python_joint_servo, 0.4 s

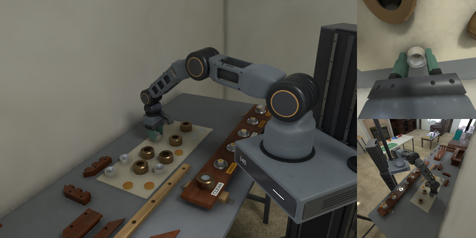R joints 63 74 54 0 52 -11, 331 -532 834, 0 0 -100, 79 62 0, 41. Torso joints 587. Base. Camera 602 584 1474, -29 -85 -45, -93 36 -6
arm.servo_j([1.099, 1.293, 0.946, -0.003, 0.906, -0.194])
arm.gripper.move(0.041)
torso.move(0.587)
base.move(0.000, 0.000, 0.000)

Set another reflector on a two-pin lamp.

arm.servo_j([1.166, 1.042, 1.244, -0.004, 0.860, -0.259])
arm.gripper.move(0.038)
